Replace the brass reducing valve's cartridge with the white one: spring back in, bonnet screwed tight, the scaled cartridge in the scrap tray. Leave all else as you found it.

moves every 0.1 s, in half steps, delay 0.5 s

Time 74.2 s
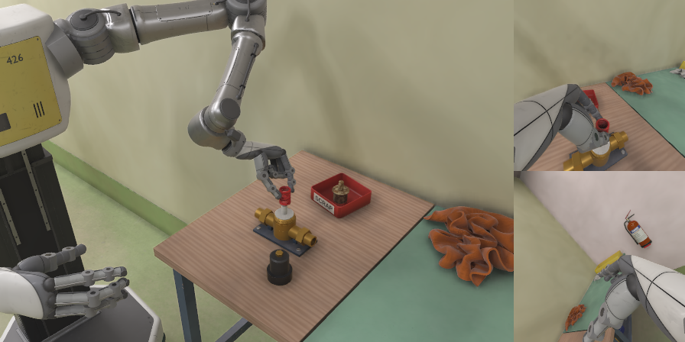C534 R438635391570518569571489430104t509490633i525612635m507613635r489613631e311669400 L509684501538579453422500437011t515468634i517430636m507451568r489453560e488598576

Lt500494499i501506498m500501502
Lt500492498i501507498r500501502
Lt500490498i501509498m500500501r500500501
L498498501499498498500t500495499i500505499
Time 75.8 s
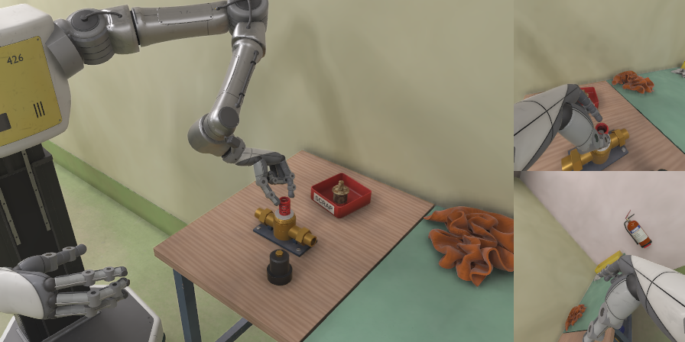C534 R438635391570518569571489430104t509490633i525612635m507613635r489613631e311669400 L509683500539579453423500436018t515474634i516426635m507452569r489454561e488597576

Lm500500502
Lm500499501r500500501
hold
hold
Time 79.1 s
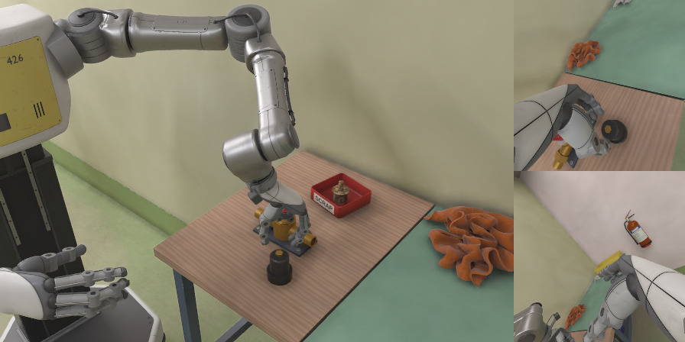C534 R438635391570518569571489430104t509490633i525612635m507613635r489613631e311669400 L507690465480598494406479473049t513481634i525416636m506416635r489457571e490600542

L497514503
L497532503499500498500
L499546503
L500548500
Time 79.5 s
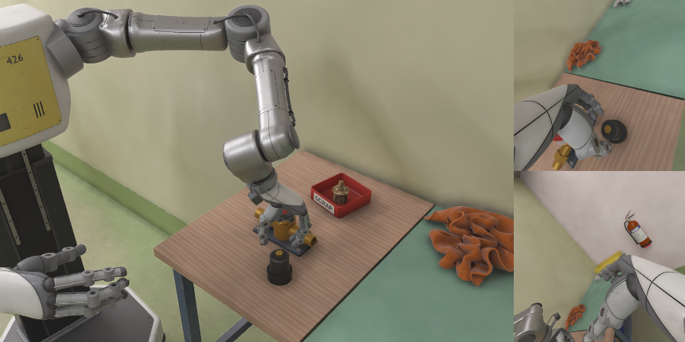C534 R438635391570518569571489430104t509490633i525612635m507613635r489613631e311669400 L507690465480598494406479473051t513483634i525416636m506415635r489457571e490601541

L499546503
L498536501
L496520502
hold
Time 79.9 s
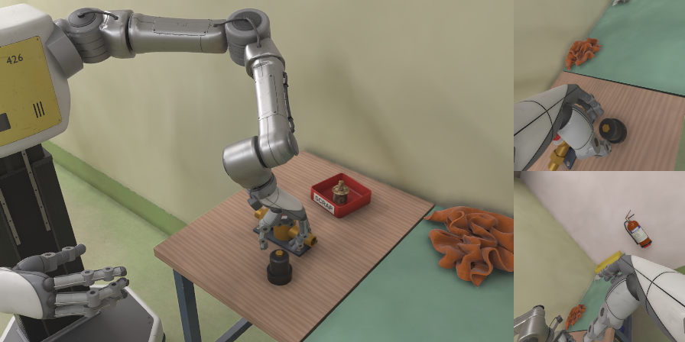C534 R438635391570518569571489430104t509490633i525612635m507613635r489613631e311669400 L507696465480598494406479473051t513483634i525416636m506415635r489457571e490604540

L499498503
hold
hold
hold
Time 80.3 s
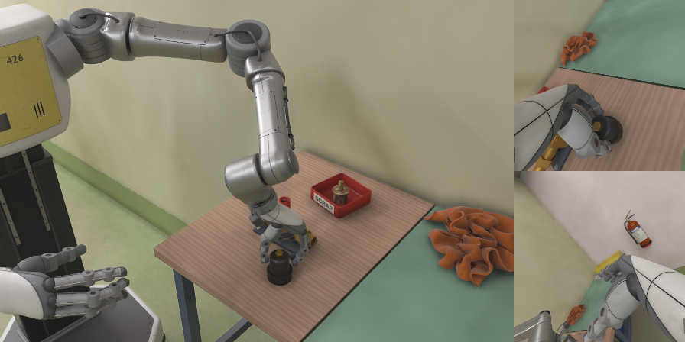C534 R438635391570518569571489430104t509490633i525612635m507613635r489613631e311669400 L507704465480598494406479473051t513483634i525416636m506415635r489457571e490609539

hold
Lt501496500i500504500m500503500
Lt501494500i500506500m500507500
L497498499m500505500
Lt501495500i500506500m500505500
L498498501t500501500i500501500m500501500
Lt501482496i499510498m500508498r500500498
Lt504464488i498518495m500516494r500500497
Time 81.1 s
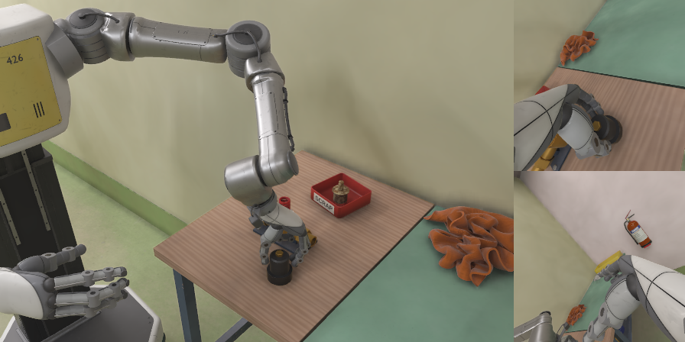C534 R438635391570518569571489430104t509490633i525612635m507613635r489613631e311669400 L507704465480598494406480473045t513480634i525419636m506418635r489457571e490609539

Lt506451479i498525492m499522491r500500497
L498492501499496498500t505454480r500500497
L498482501501490497500t505455481i497526492m499523491r500500497
L497472503502476495500t504459484i496525493m500522492r500500497
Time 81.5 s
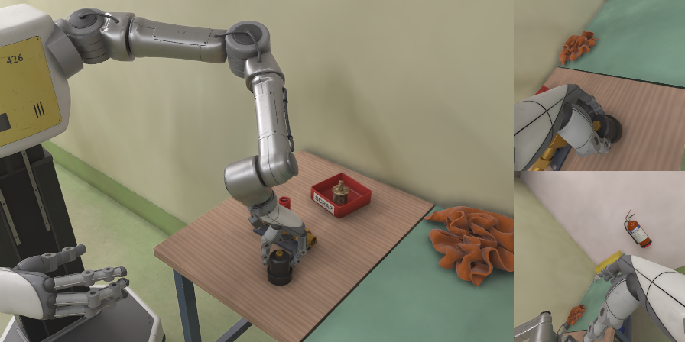C534 R438635391570518569571489430104t509490633i525612635m507613635r489613631e311669400 L507704465480598494406480473038t514477634i525422636m506423635r489456570e490609539

L495466504502458495500t503465488i497521494m500518494r500500497
L494458502503444497500t502471491i498518495m501515495r500499497
L494448502503438497500t501478494i498514496m501511496r500499497
L496442506503432497500t501483496i498511497m500509497r500499497
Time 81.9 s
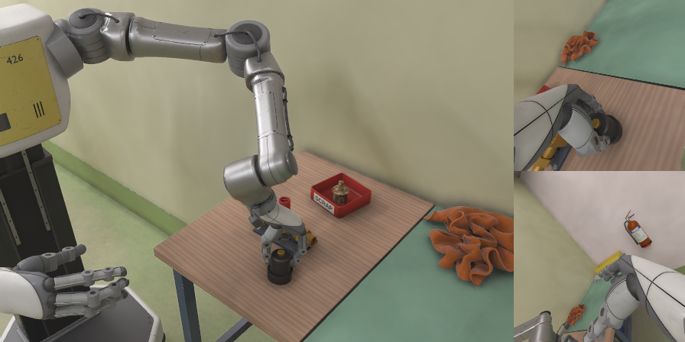C534 R438635391570518569571489430104t509490633i525612635m507613635r489613631e311669400 L507702465482598493407481468035t515474633i526423636m506423635r489456566e490608538

L497440510502424499500t500486497i498509498m500507498
L497438514503418501500t500485497r500499498
L496438517501412502500t501478495i498512498m500510497r500498499
Re504500500 L496442523500406500500t502470491i498516496m499514495e498492490
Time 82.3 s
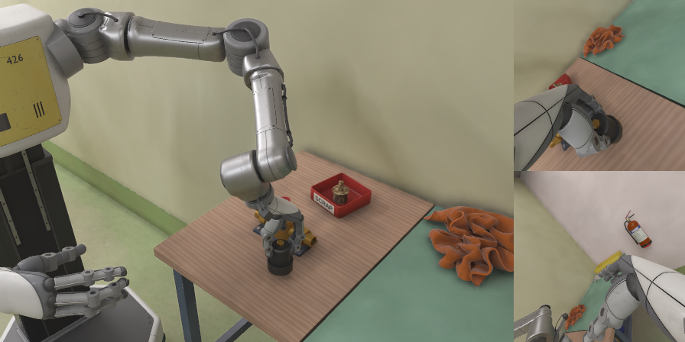C534 R438635391570518569571489430104t509490633i525612635m507613635r489613631e311669400 L506694465488599489424484437036t514476634i526423636m507423635r489456563e489606534

Re504500500 L498450531501400502500t503467489i498518495m499516494e499482498
L498456538501398502500t503468490m500515495e502488516
L500460541501398502500t502470491e506502530
L503470549501400502500t502471491i498517495m500514495
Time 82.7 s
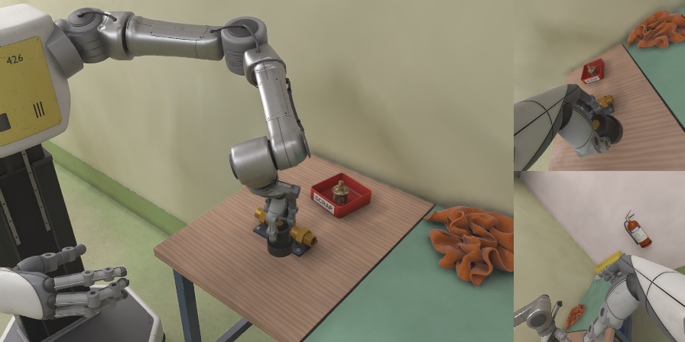C534 R438635391570518569571489430104t509490633i525612635m507613635r489613631e311669400 L506680468498599485481485403037t514476634i526423636m507423635r489454560e488603531

L503482555500404500500t502472492i498516496
L503492559498408501500t502474493i498514497m500512496
L503496559499414503500t502476494
L504498557499420503500t501477494i497513497m500511497
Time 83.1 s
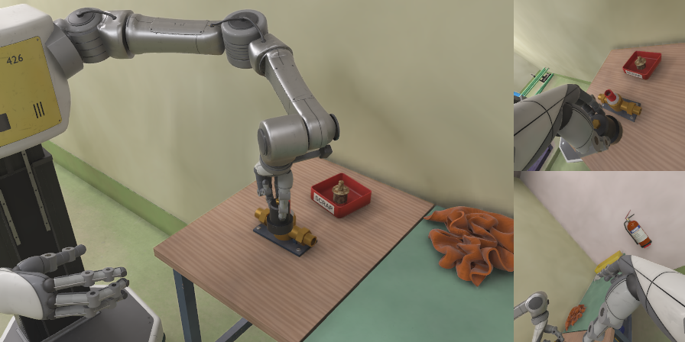C534 R437635391570518569571489430104t509490633i525612635m507613635r489613631e311669400 L507672475507599487545485412036t514476634i526423636m507423635r489453560e489601536

L502500553498426501500t501478495m499510497
L502504547498434501500t501479495i498512497
L502508536498438501500t501479495
L502510525500450500500t502477494i499513497
